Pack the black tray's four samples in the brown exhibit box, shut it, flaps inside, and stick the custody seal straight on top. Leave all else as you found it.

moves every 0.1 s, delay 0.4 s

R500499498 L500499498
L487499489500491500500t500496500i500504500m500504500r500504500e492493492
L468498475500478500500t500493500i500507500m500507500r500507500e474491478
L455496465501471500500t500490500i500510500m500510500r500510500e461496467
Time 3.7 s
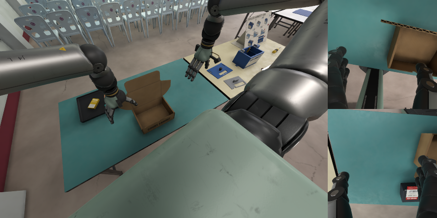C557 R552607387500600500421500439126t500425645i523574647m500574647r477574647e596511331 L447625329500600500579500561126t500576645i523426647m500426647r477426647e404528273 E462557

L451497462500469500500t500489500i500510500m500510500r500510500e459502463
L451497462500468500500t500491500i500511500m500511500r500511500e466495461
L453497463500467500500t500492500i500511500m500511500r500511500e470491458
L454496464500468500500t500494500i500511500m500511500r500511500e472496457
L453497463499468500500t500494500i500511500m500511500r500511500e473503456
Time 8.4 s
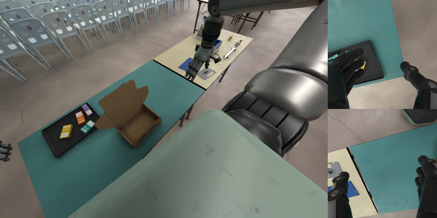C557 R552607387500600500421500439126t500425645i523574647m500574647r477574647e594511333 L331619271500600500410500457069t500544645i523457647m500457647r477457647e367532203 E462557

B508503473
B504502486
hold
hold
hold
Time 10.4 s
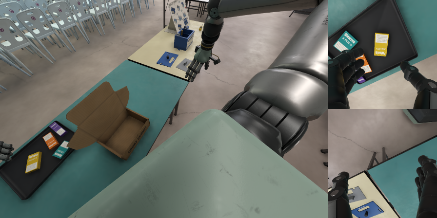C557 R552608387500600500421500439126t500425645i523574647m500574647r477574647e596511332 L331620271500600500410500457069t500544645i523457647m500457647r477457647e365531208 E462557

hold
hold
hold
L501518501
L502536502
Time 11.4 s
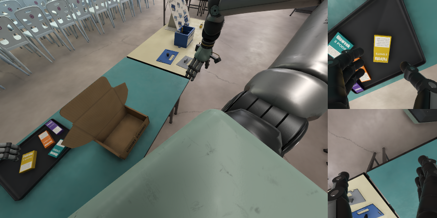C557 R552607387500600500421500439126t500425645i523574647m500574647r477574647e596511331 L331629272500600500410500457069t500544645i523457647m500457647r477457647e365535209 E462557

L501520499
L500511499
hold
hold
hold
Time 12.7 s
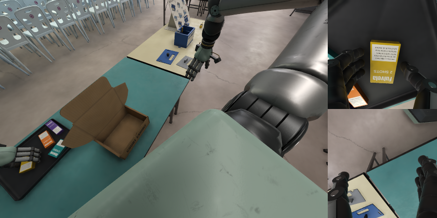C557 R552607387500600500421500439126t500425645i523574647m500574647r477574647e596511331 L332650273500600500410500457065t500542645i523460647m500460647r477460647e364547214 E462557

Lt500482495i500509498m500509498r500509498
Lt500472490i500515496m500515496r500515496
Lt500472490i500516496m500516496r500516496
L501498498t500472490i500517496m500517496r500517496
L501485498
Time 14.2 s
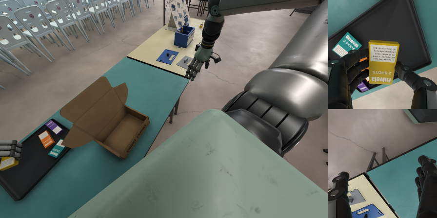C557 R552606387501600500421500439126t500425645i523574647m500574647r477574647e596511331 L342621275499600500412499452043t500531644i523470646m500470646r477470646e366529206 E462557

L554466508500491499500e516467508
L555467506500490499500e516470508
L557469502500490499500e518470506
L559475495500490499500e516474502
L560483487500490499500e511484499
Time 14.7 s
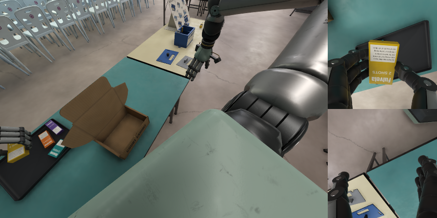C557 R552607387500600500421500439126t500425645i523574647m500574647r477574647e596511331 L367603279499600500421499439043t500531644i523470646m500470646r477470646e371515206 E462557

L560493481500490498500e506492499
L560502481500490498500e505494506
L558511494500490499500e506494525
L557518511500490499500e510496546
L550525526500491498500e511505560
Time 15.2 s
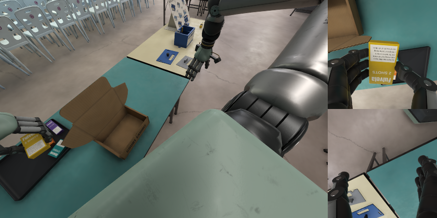C557 R552607387500600500421500439126t500425645i523574647m500574647r477574647e596511331 L402589277498600500435499424043t500531644i523470646m500470646r477470646e379500207 E462557

L541530535500494498500e513513566
L532534540500496499500e516517565
L526536542e519521560
L522537543501499499500e520524554
L519538542e520526549
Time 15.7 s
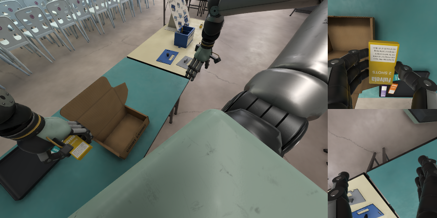C557 R552607387500600500421500439126t500425645i523574647m500574647r477574647e595511331 L431598281499600499450499414043t500531644i523470646m500470646r477470646e385500232 E462557

L515541537e518528542
L512544530e515531535
L508547519e511534529
L504547509e506532521
L501546503e503532516
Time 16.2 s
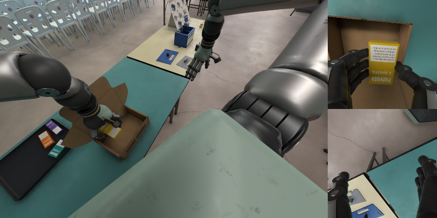C557 R552607387500600500421500439126t500425645i523574647m500574647r477574647e596511331 L443616301499600499453498412043t500531644i523470646m500470646r477470646e395509255 E462557

L500542500e502530513
L501530499e502522509
L500519499e501514505
L500509499
hold
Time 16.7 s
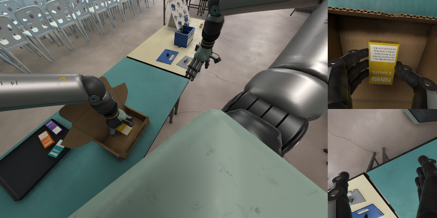C557 R552607387500600500421500439126t500425645i523574647m500574647r477574647e596511331 L446643310500600499452499412043t500531644i523470646m500470646r477470646e401529271 E462557

hold
hold
Lt500486497i500508499m500508499r500508499
L500498499t500499500i500501500m500501500r500501500
Lt500501500i500499500m500499500r500499500
L500496498
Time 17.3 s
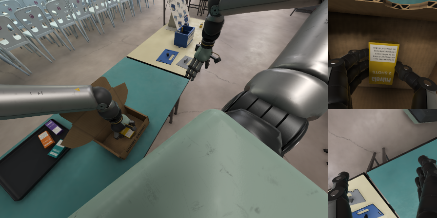C557 R552607387500600500421500439126t500425645i523574647m500574647r477574647e596511331 L446650310500600500452500412043t500531644i523470646m500470646r477470646e401532272 E462557

L500486498t500500499i500499500m500499500r500499500
L500473499i500499500m500499500r500499500
L500461499t500504500i500495500m500495500r500495500
L500452498t500509500i500492500m500492500r500492500e498468486
L498448493t500513500i500489500m500489500r500489500e498465482
L495449485t500513500i500488500m500488500r500488500e493467476
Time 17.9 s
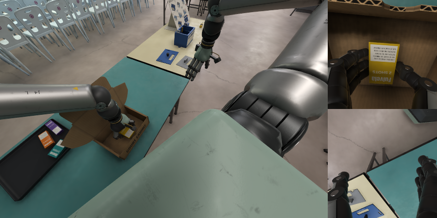C557 R552607387500600500421500439126t500425645i523574647m500574647r477574647e596511331 L446647310500600500452500412048t500533645i523468646m500468646r477468646e401531271 E462557

L489452471t500512500i500488500m500488500r500488500e485469466
L484458458t500512500i500488500m500488500r500488500e479473458
L481460452t500512500i500488500m500488500r500488500e476474450
L478462451t500512500i500489500m500489500r500490500e478478446
L474464454499499500500i500493500m500493500r500493500e479484442
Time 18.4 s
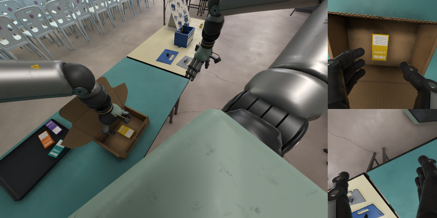C557 R552607387500600500421500439126t500425645i523574647m500574647r477574647e596511331 L445622308500600500452500412069t500544645i523457647m500457647r477457647e398514261 E462557

L468466457499498500500i500497500e480490438
L459470464499498500500e481496437
L450475473499497500500e485502444
L443482489499496500500e494499459
L441491506499496500500e500497480
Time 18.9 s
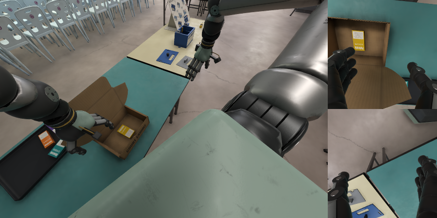C557 R552607387500600500421500439126t500425645i523574647m500574647r477574647e596511331 L434600284500600501453500412102t500560645i523440647m500440647r477441647e386501233 E462557

L440501518499496500500e499502500
L442511523499496501500e495508513
L444525520499496501500e492514518
L448536515500496501500e488523518
L452544510501496501500
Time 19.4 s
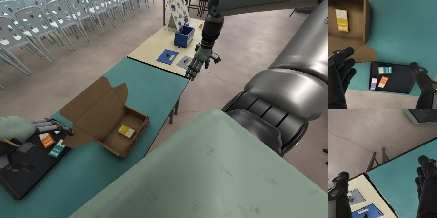C556 R552607387500600500421500439126t500425645i523574647m500574647r477574647e596511332 L407589275500600501458501409105t500562645i523440647m500440647r477440647e380500207 E462557

L456548507501497501500
L459549506500497502500
L463548506500497502500e487535516
L472546504e487538512
L480543501501498501500e490534509
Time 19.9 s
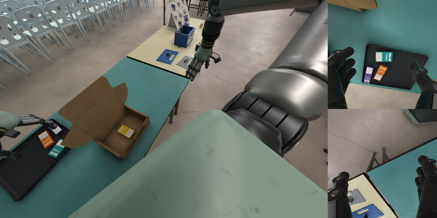C557 R552606387500600500421500439126t500425645i523574647m500574647r477574647e596511331 L379603285501600500465500406105t500562645i523440647m500440647r477440647e374509213 E462557

L490526500e495520505
L497509499e498509503
hold
hold
L500517499500500500500
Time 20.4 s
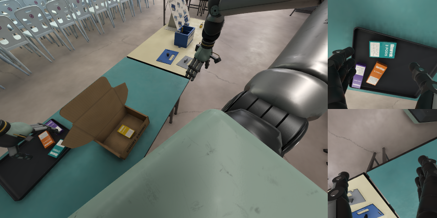C557 R552607387500600500421500439126t500425645i523574647m500574647r477574647e596511331 L362628288501600499469500405105t500562645i523440647m500440647r477440647e369526220 E462557

L500534500e496526509
L500537500e496528508
L500532499
L501525499
L501519499
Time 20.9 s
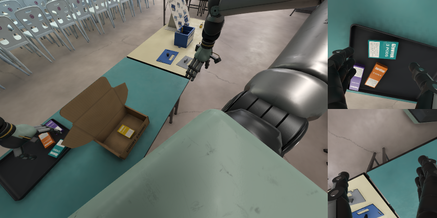C557 R552607387500600500421500439126t500425645i523574647m500574647r477574647e596511331 L361635289500600500469500405105t500562645i523440647m500440647r477440647e367534222 E462557

L500510499
hold
hold
hold
hold
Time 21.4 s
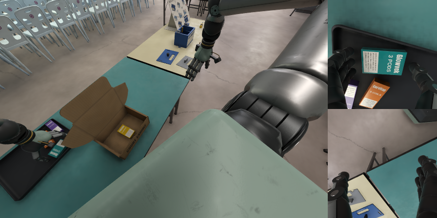C557 R552607387500600500421500439126t500425645i523574647m500574647r477574647e596511331 L362649289500600500469500405105t500562645i523440647m500440647r477440647e366541224 E462557

L501501499t500495500i500501500m500501500r500501500
L500502499t500492500i500505500m500505500r500504500
L500502499t500489500i500508500m500508500r500508500
Lt500490500i500511500m500510500r500510500
Li500512500m500512500r500512500
Lt500495500i500512500m500512500r500512500
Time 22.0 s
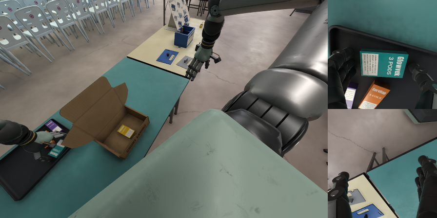C557 R552607387500600500421500439126t500425645i523574647m500574647r477574647e596511331 L362650289500600500469500405102t500560645i523440647m500440647r477440647e366541224 E462557

Lt500496500i500505500m500510500r500510500
Lt500500501i500502500m500501500r500501500
Lt500487500i500506500m500505500r500505500
L500498497t500474499i500512500m500511500r500511500
L500486497t500471497i500514500m500514500r500513500
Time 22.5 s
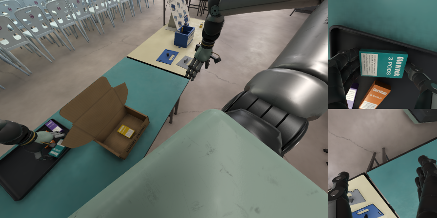C557 R552607387500600500421500439126t500425645i523574647m500574647r477574647e596511331 L362650289500600501469501405082t500551645i523452646m500452647r477452647e366542224 E462557

L500470499t500469496i500519499m500519499r500519499
L502456499t500469494i500520498r500519498
L504450498t500469495m500519498e504473494
L512446497500501500500i500518498m500518498
L521446495499502500500
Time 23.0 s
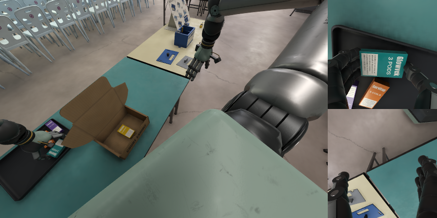C557 R552607387500600500421500439126t500425645i523574647m500574647r477574647e596511331 L362646289500600500469500405079t500549645i523453647m500453647r477453647e366540223 E462557

L530447493499502500500e508469492
L536449492500503499500e512462493
L539449491500504499500e516459493
L542450489499504500500e519458492
L546456486499503500500e519464491
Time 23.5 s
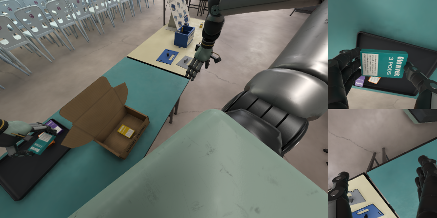C557 R552606387500600500421500439126t500425645i523574647m500574647r477574647e596511331 L368618287500600500468500405078t500550645i523454646m500454647r477455647e368527217 E462557

L551464482499503499500e515473489
L555477476499504499500e508487490
L557491475499504499500
L559503483500504499500
L559512496500504499500
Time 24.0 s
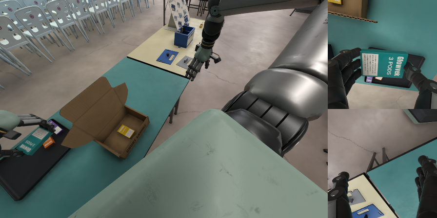C557 R552607387500600500421500439126t500425645i523574647m500574647r477574647e596511331 L391593281499600500462500408078t500550645i523454646m500454647r477455647e376506211 E462557

L556521513499504499500
L549527529e516499563
L540532538500502498500e519506565
L532534540e519514561
L525536541501501499500e519520557
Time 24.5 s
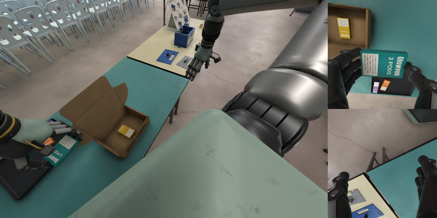C556 R552606387500600500421501439126t500425645i523574647m500574647r477574647e596511332 L424593276498600500454499411078t500550645i523454646m500454647r477455647e381500220 E462557

L520538543e520524553
L517539541e520527547
L514541537e519529541
L511545527e515532534
L507547517e510533527
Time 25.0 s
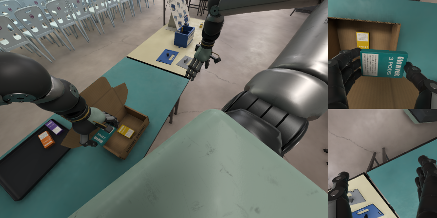C557 R552607387500600500421500439126t500425645i523574647m500574647r477574647e596511331 L440610295499600499452499412078t500550645i523454646m500454647r477455647e390505246 E462557

L503547507e505533520
L500542501e502530514
L500532499e502523510
L500519499
L500509499
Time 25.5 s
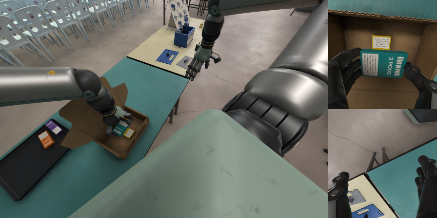C557 R552607387500600500421500439126t500425645i523574647m500574647r477574647e596511331 L446634310500600499452499412078t500550645i523454646m500454647r477455647e400520266 E462557

hold
hold
hold
Lt500484499i500509500m500509500r500509500
L500498499t500499500i500500501m500500501r500500501
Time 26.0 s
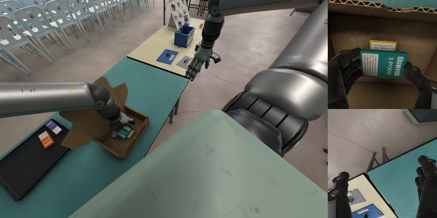C557 R552607387500600500421500439126t500425645i523574647m500574647r477574647e596511331 L446646310500600500452499412078t500550645i523454646m500454647r477455647e400530271 E462557

Lt500501500i500499500m500499500r500499500
L500496498
L500486498i500500499m500500499r500500499
L500472499t500500501i500499500m500499500r500499500
L499459499t500504500i500495500m500495500r500495500
L499450495t500507500i500491500m500490500r500490500e499467484
L494448484t500510500i500489500m500489500r500489500e493464475
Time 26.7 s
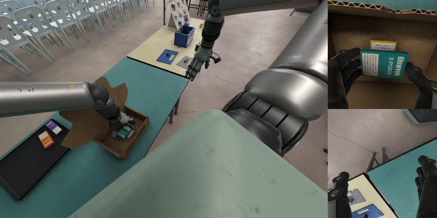C557 R552607387500600500421500439126t500425645i523574647m500574647r477574647e596511331 L447644310500600500452500412083t500553645i523452647m500452647r477452647e400528270 E462557

L489450471500499500500t500511500i500489500m500489500r500489500e485467466
L484455458t500510500i500489500m500490500r500490500e479471458
L481461451499498500500t500509500i500489500m500490500r500489500e477476452
L478462449499497500500t500508500m500492500e477479445
L475463450499496500500i500496500e478483440
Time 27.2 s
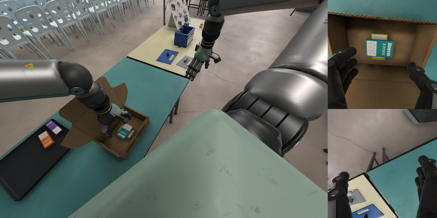C557 R552607387500600500421500439126t500425645i523574647m500574647r477574647e595511331 L444621306500600500452500412100t500560645i523442647m500442647r477442647e398515262 E462557

L469464453499492500500e479489435
L463468458499487500500e482496434
L452472468499482499500e487499437
L444478480499479499500e495498447
L440486499499477500500e498500472
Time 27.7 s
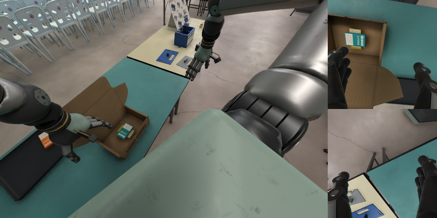C557 R552607387500600500421500439126t500425645i523574647m500574647r477574647e596511331 L432599281500600501458501409124t500572645i523430647m500430647r477430647e385502233 E462557

L438494515499477501500e502497495
L438504524499477501500e502498511
L438513527500477501500e497506520
L441523524500478501500e492514524
L442530521500479501500e488522526
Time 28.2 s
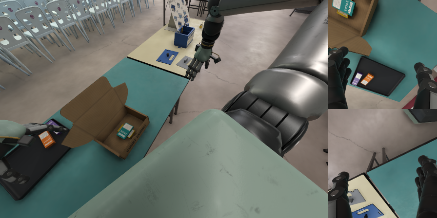C556 R552607387500600500421500439126t500425645i523574647m500574647r477574647e596511332 L402588273501600500496500400126t500573645i523430647m500430647r477430647e379501203 E462557

L444535518500479501500e488525527
L446537517500479502500e491524528
L446537518500479502500e493525530
L445537518501479502500e493531533
L447537517501480501500e494536534
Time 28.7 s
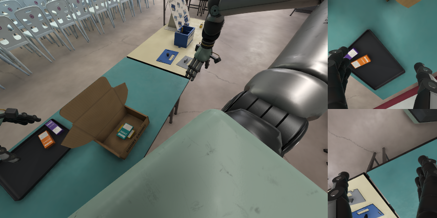C557 R552607387500600500421500439126t500425645i523574647m500574647r477574647e596511331 L373598285502600499533499406126t500573645i523430647m500429647r477430647e376506212 E462557

L453537515501481501500e497537535
L462539512500485502500e499538531
L474537507500490502500e500533524
L487524503
L496508500
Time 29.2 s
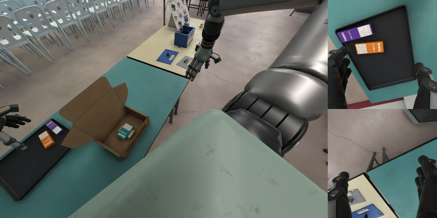C557 R552607387500600500421500439126t500425645i523574647m500574647r477574647e596511331 L343620296502600500569498427126t500573645i523430647m500429647r477430647e372525231 E462557

hold
L500500498
L500503499t500498500i500502500m500501500r500501500
L500518501t500495500i500504500m500504500r500504500e499518505
L501532503500499500500t500493502i500504501m500503501r500504501
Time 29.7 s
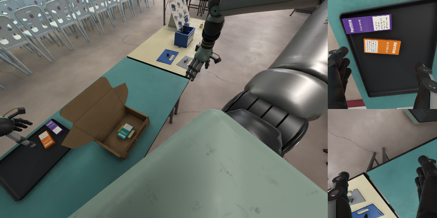C557 R552607387500600500421500439126t500425645i523574647m500574647r477574647e596511331 L337630299500600499575499434126t500573645i523430647m500429647r477430647e372534237 E462557

L501536501t500500499i500501500m500500499r500500499
L501532501t500499500m500499500r500499500
L501525500t500490502i500505501m500506501r500505501e500521506
L502518499t500501500i500500499m500501500r500501500e499518504
L500510498t500496500i500502500m500502500r500502500
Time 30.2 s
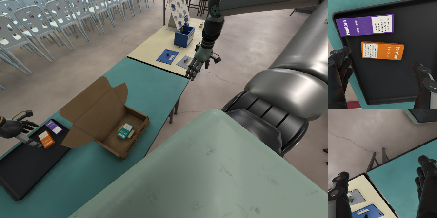C557 R552607387500600500421500439126t500425645i523574647m500574647r477574647e596511331 L337641300500600499575499434118t500568646i523433647m500432647r477433647e372542239 E462557

Lt500489501i500506501m500506501r500506501
Lt500503498i500499499m500499499r500499499
Li500498499m500498499
Lt500508498i500496499r500496499
hold
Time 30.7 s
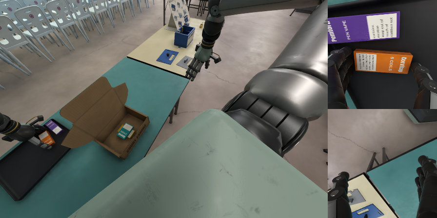C557 R552607387500600500421500439126t500425645i523574647m500574647r477574647e596511331 L337650300500600499575499434110t500563647i523436647m500436647r477436647e372549241 E462557

L500500499t500496500i500504500m500503500r500504500
L500502499t500492500i500508500m500507500r500508500
Lt500489500i500511500m500510500r500511500
L501501498t500490500i500511500m500511500r500511500
L501500498t500498500i500501500m500501500r500505500
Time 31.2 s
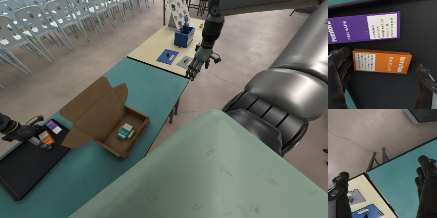C557 R552607387500600500421500439126t500425645i523574647m500574647r477574647e596511331 L337650300500600499575500434116t500567645i523434646m500434647r477434647e372549241 E462557

Lt500504500i500502500m500501500r500501500
Lt500491502i500507501m500506501r500504501
Lt500478502i500513501m500513501r500510501
L500492499t500467500i500517501m500517501r500515500
L501477498t500469500i500517501m500517501r500514500
L501461498t500467498i500523500m500523500r500509500
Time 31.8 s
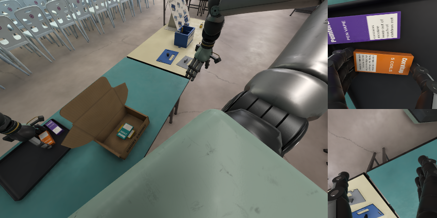C557 R552607387500600500421500439126t500425645i523574647m500574647r477574647e596511331 L337651300500600500575500434103t500562645i523442646m500441646r477445646e372549241 E462557

L504451497500501500500t500467498i500525500m500525500r500502500
L512448494500505500500r500499500
L525449490500510499500t500469498r500498500e498466478
L537453485500515499500t500472499i500523500m500523500r500497500e498465471
L546458480500518500500t500476500i500520501m500521501r500496500e501464470
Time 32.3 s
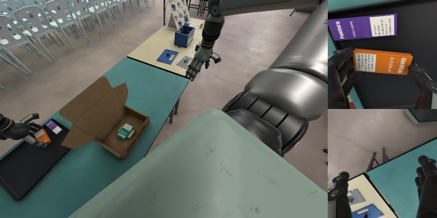C557 R552607387500600500421500439126t500425645i523574647m500574647r477574647e596511331 L337642300500600500575500434099t500558646i523442646m500442646r477459647e371544238 E462557

L550461479499519499500t500478500i500518501m500518501r500495500e504466473
L551461479499520499500t500480501i500519501m500519501r500495500e508466477
L551462480499521499500t500481501e510467478
L552462479499521499500t500480501r500499500e513466480
L553464478499521499500t500477500r500502500e513471480
